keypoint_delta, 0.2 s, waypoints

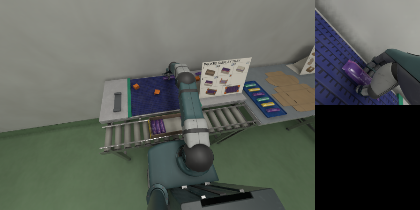R 114 732 837, 10 99 1, -18 0 98, 33, tips 15 22 124, 21 70 125, 4 70 125. Base. Head -7 56. Camera 1610, 0 83 56, 100 0 0

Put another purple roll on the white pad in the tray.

R500499500500500504501500495t500499500i500495500m501500500 B500500500
